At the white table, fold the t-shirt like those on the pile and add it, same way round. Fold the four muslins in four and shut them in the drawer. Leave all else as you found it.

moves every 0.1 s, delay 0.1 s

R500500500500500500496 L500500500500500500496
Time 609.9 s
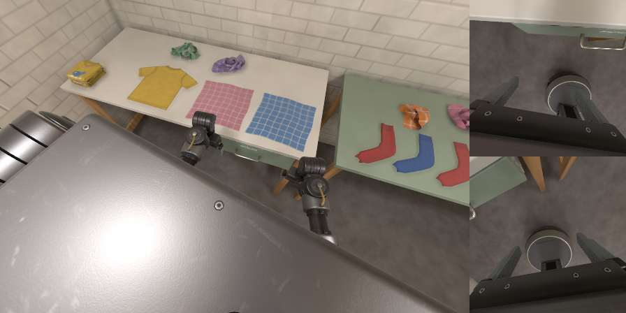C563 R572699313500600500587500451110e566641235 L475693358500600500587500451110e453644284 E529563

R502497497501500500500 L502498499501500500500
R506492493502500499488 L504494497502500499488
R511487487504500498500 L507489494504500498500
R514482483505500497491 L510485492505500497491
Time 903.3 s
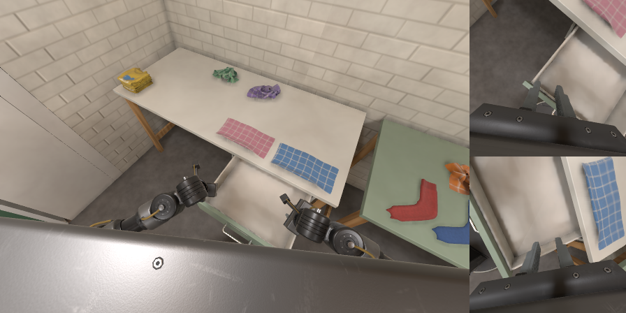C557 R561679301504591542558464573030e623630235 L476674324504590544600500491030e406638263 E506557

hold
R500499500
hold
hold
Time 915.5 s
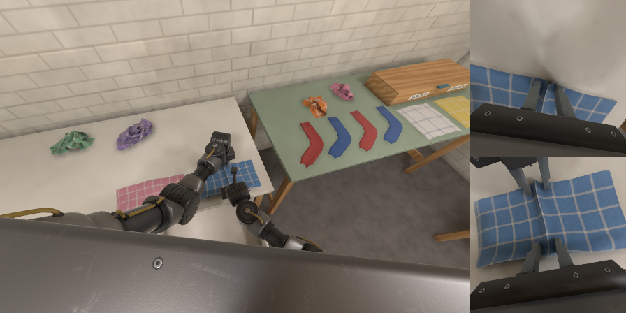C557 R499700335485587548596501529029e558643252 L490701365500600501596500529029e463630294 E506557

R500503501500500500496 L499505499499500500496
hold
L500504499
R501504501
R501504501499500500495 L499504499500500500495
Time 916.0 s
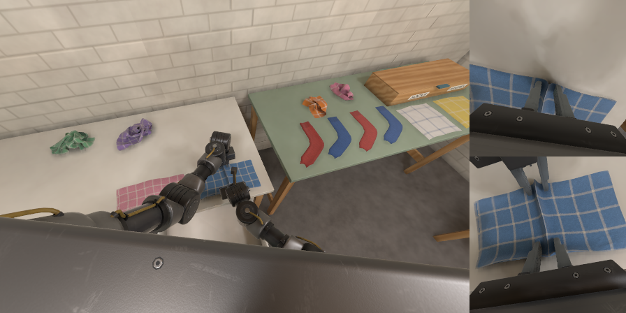C557 R499700335485586548596501529025e558643253 L490701365500600500596500529025e463630294 E506557

hold
R500504500500500500495 L499504499500500500495
hold
R500504500499500500495 L499505499499500500495
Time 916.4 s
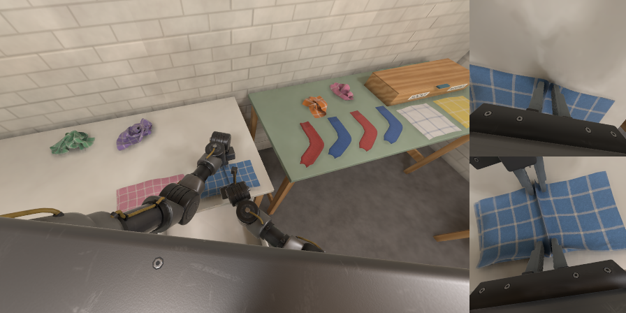C557 R499700335485586549596501529016e558644252 L490701365500600501596500529016e463631293 E506557

hold
R501504500499500500497 L500504500499500500497
hold
R501504500499500499497 L499504499500500500497
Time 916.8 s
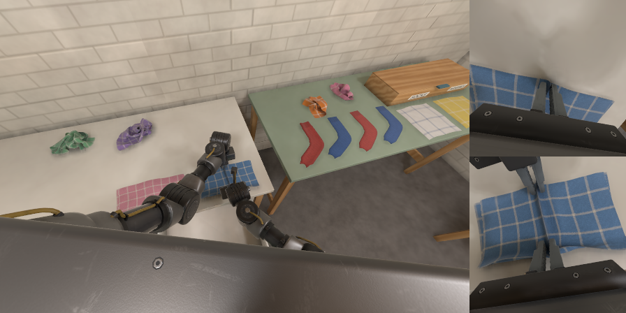C557 R499700335484586548596501529009e558644252 L490701365500600500596500529008e463630294 E506557

hold
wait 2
L499505499
R501505501
hold
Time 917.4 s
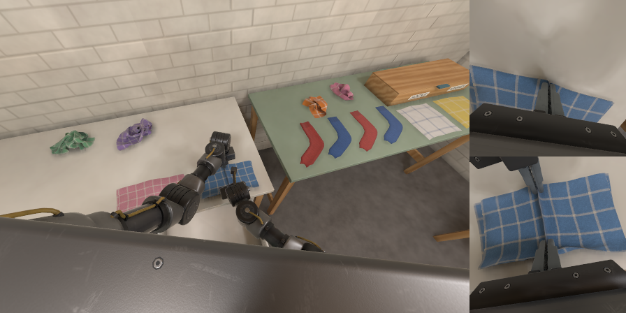C557 R499700335485586548596500529003e558643253 L490701365500600501596499529002e463630294 E506557

R501504500
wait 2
L499504499
R501505501
hold
R501504500 L499505499
hold
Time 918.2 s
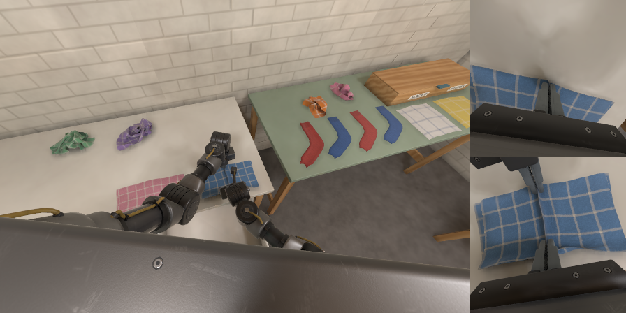C557 R499700336485586548596500529003e558643253 L490701365500600501596499529002e463630294 E506557

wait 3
R501505501
hold
R501504500 L499504499
hold
L499505499
hold
R501505501
hold
R501504500
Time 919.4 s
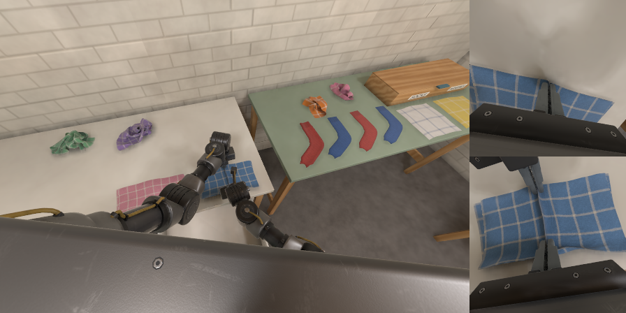C557 R499700335485586548596500529003e558643253 L490701365500600501596499529002e463630294 E506557

hold
hold
R501505501
L499504499
R501504500
L499505500
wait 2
R501505501
L499504499
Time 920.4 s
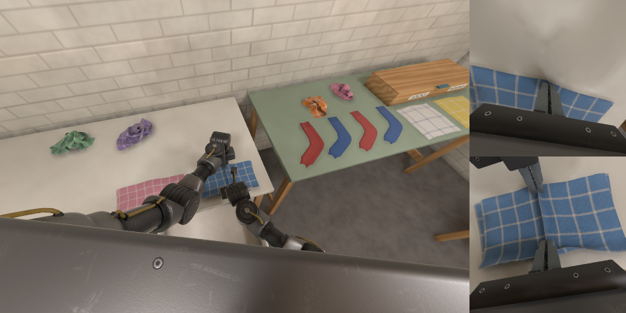C557 R499700336485586548596500529003e558643253 L490701365500600501596499529002e463630294 E506557

hold
R501504500
L499505499
hold
R501505501
hold
R501504500
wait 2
R501505501
hold
R501504500
hold
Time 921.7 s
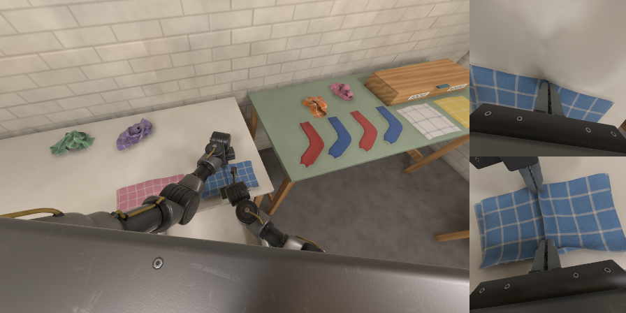C557 R499700335485586548596500529003e558643253 L490701365500600501596499529002e463630294 E506557

hold
R501505501
L499504499
R501504500
L499505500
hold
R501505501
hold
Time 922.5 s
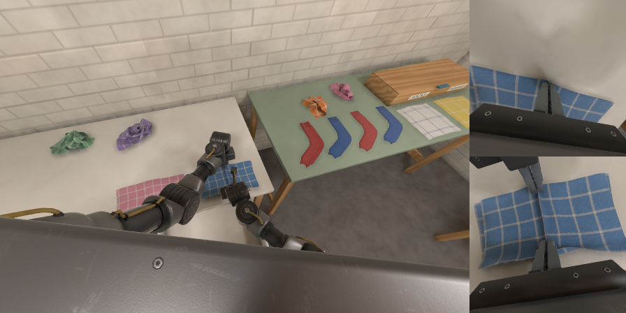C557 R499700335485586548596500529003e558643253 L490701365500600501596500529002e463630294 E506557

hold
R501501500500500500500 L500501499
R501497500 L500496499500500501500
R501491500501500500495 L500489499
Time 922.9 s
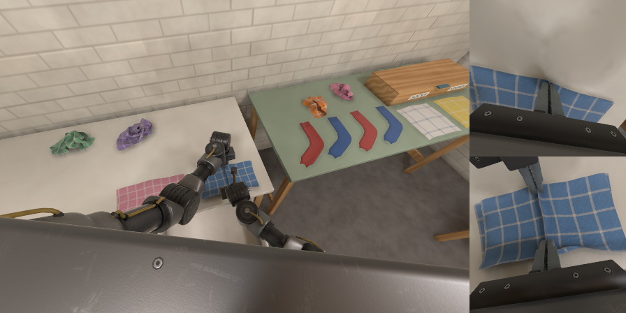C557 R499699335485586548596500529002e558643252 L490700364500600500596500529002e463631293 E506557

R501484499 L500482500501501501500
R501480498502501500500 L500479499502501501500
R500479498 L500478498
R500480498502501501500 L500478499502500501500
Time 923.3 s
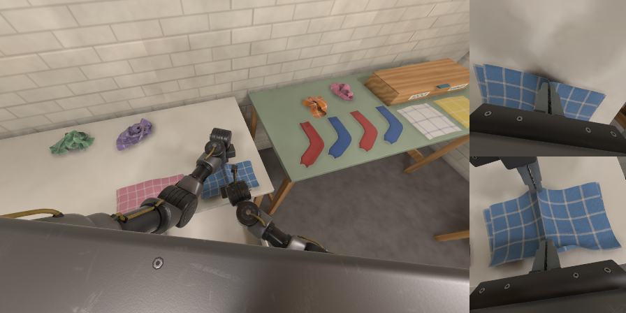C557 R499693334485585550596500529002e560644253 L490693364499600502596501528002e461632292 E506557

R500479498503500501500 L500478499503500501500
R501478497504500501500 L501478498504500501500
R501478497504500501500 L501478497505500501500
R501478497504500501500 L501478497505500502500
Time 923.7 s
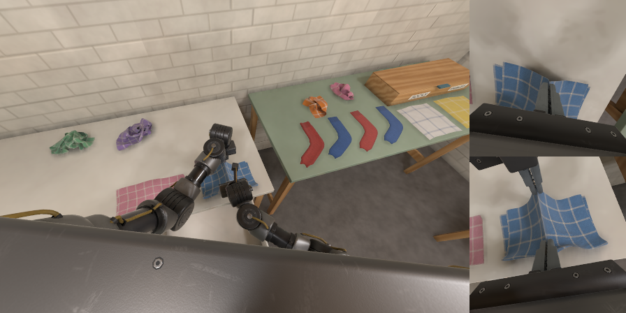C557 R500684333484583554596500528002e564643255 L490684363498600507596500529002e458633290 E506557

R500477496504500501500 L501478496505500502500
R501478497504500501500 L501478496505500501500
R501478497504500501500 L501479496505500501500
R501478496504500501500 L501479496505500502500
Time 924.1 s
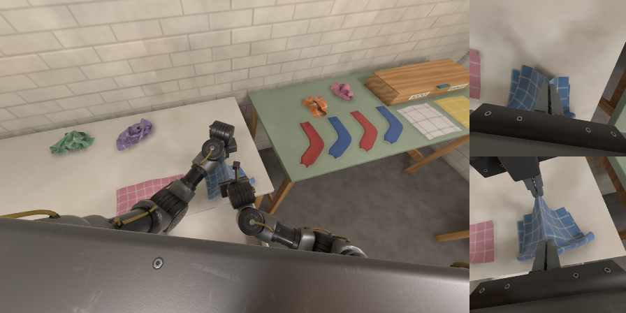C557 R500673332482579559596500529002e571641263 L491673361495599516596500529002e452635289 E506557

R501478496504500501500 L501478496505500502500
R500479496504500501500 L501479497504500501500
R499481496504500501500e503475550 L501481497504500501500
R497484497503500501500e505465559 L501485498503500501500
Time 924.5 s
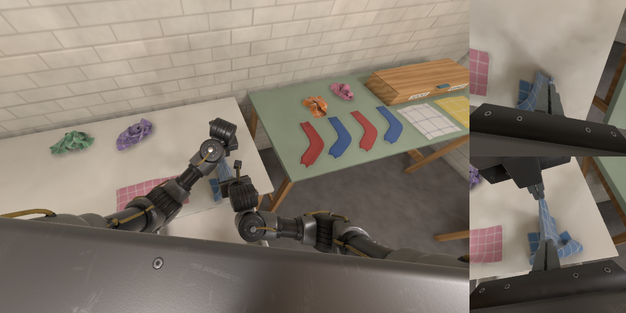C557 R500664330481574564596500529002e573634279 L491665359493597522596500529002e448634291 E506557

R501489499e507460558 L500489499503500501500
R504495499500501500500e506472536 L500495499
R503499499e503490513 L500499499
Re501499501
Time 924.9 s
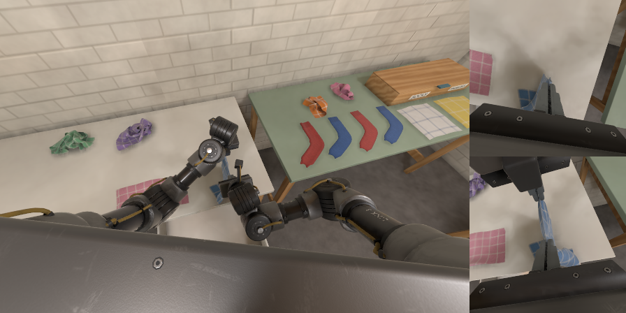C557 R501662329481573565596500528002e575623294 L491662359492597525596501529002e446634292 E506557

hold
hold
hold
hold
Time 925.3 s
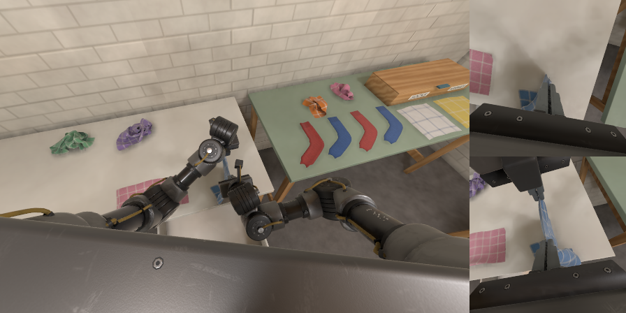C557 R500662330481573565596500528002e575623295 L492662359492597524596501529002e446634292 E506557

hold
hold
hold
hold
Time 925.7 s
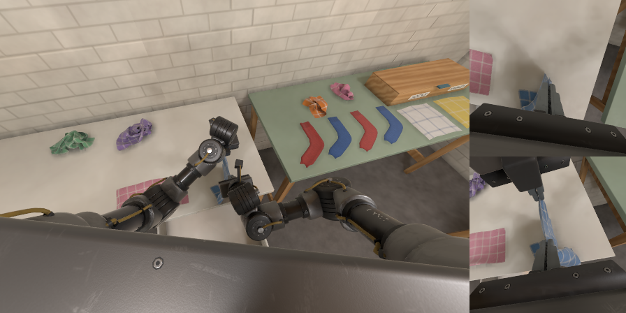C557 R500662330481573565596500528002e575623295 L491662359492597524596501529002e446634292 E506557

hold
hold
R500500500500500500510
hold
hold
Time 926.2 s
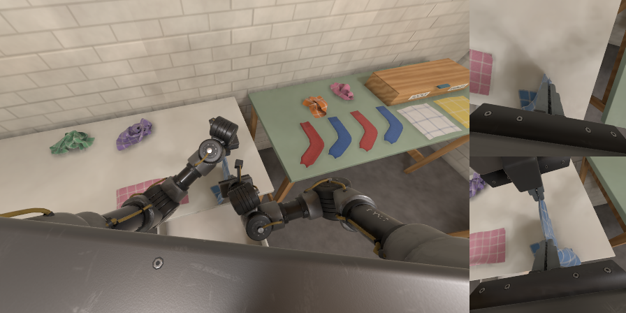C557 R500662330481573565596500528002e575623295 L492662359492597524596501529002e446634292 E506557

hold
R500500500500500500518
hold
hold
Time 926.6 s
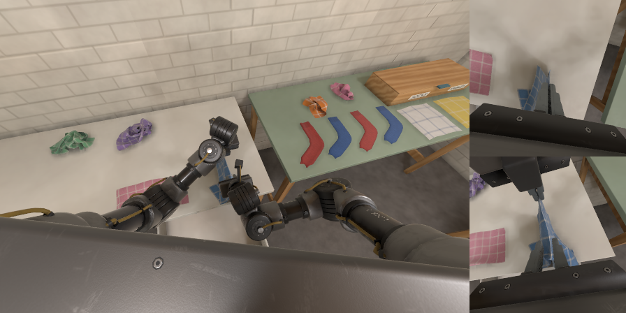C557 R500662330481573565596500528030e576623295 L491662359492597525596501529002e446634292 E506557

hold
hold
hold
hold
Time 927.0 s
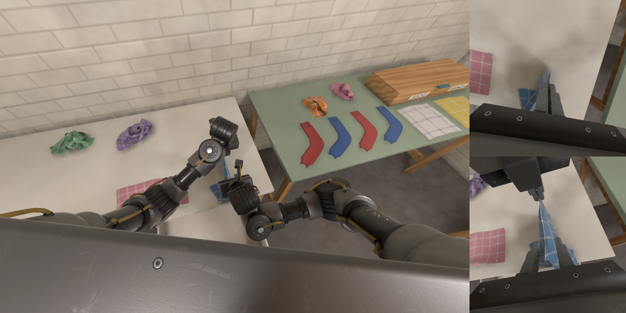C557 R500662330481573565596500528030e576623295 L491662359492597525596501529002e446634292 E506557

R500496497 L500498500501501500500
R500492492 L500495500504503500500
R501487489e489448548 L499492501507504499500
R503483486e488444543 L498489500510506499500
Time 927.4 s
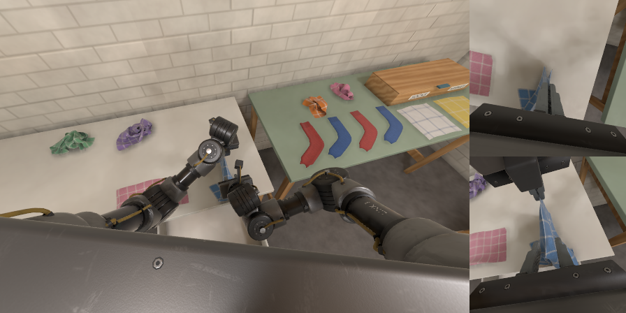C557 R500660328480573566596500528030e572610308 L491660359493596528597500526002e443634292 E506557

R506483485e491453532 L498485500512507499500
R508486486499499499500e498468519 L498481499514507499500
R513491489499498499500e512485509 L498477499514507498500
R517493494499497499500e525494502 L498474500515507498500
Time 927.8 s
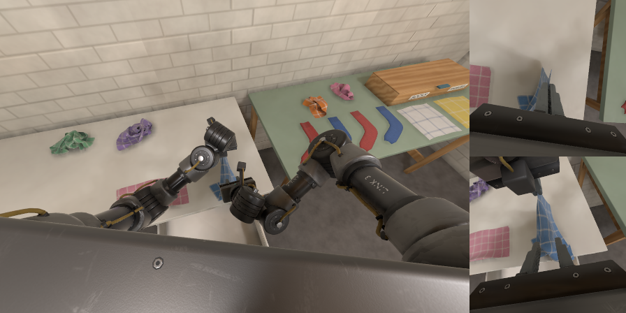C557 R503653322480573565596500529030e572595317 L491654359498589545599494516002e433634292 E506557

R524496497498496499500e537501497 L497472500515506499500
R528496499498496499500e547505491 L496470500515506499500
R533497500499496498500e554509485 L496468500515506498500
R534497500499496498500e557513477 L496467501515506498500
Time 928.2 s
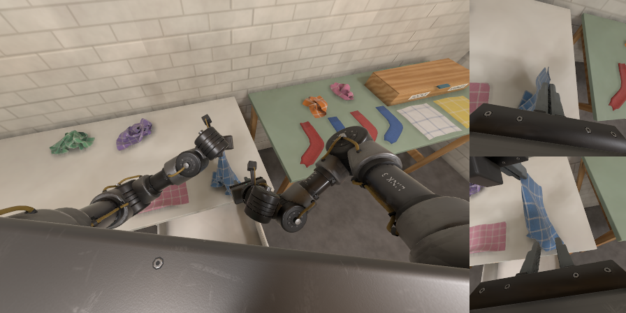C557 R513651321478575563594499534030e590597314 L489642359505577564599490505002e418627298 E506557

R534499500499497499500e556519469 L497467500514506498500
R532500500499497499500 L497468500514506499500
R531501499499497499500 L497471500513505499500
R529501498498498499500 L496472501512503499500
